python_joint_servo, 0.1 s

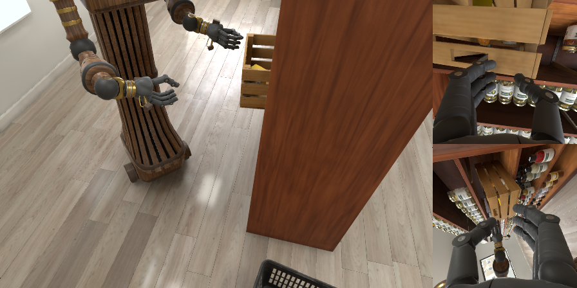R joints 9 -1 91 69 -87 109, 525 -12 1044, 11 94 -33, -16 -31 -94, 29, tips 0 -24 145, 23 23 147, 0 22 147, -23 22 147. L joints -48 5 128 -80 -44 5, 330 404 1039, 74 64 -20, -66 75 -3, 32, tips 0 26 145, 23 -24 146, 0 -23 147, -23 -24 146. Torso joints 927. Camera 1369 -328 1715, -58 35 -74, 51 86 0
right.servo_j([0.160, -0.015, 1.590, 1.205, -1.526, 1.898])
right.gripper.move(0.029)
right.move_thumb(0.000, -0.024, 0.145)
right.move_index(0.023, 0.023, 0.147)
right.move_middle(0.000, 0.022, 0.147)
right.move_ring(-0.023, 0.022, 0.147)
left.servo_j([-0.831, 0.095, 2.226, -1.404, -0.762, 0.080])
left.gripper.move(0.032)
left.move_thumb(0.000, 0.026, 0.145)
left.move_index(0.023, -0.024, 0.146)
left.move_middle(0.000, -0.023, 0.147)
left.move_ring(-0.023, -0.024, 0.146)
torso.move(0.927)

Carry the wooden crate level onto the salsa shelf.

right.gripper.move(0.028)
right.move_thumb(0.000, -0.025, 0.145)
right.move_ring(-0.023, 0.023, 0.147)
left.servo_j([-0.820, 0.102, 2.195, -1.348, -0.729, 0.077])
left.move_index(0.023, -0.023, 0.146)
left.move_middle(0.000, -0.024, 0.146)
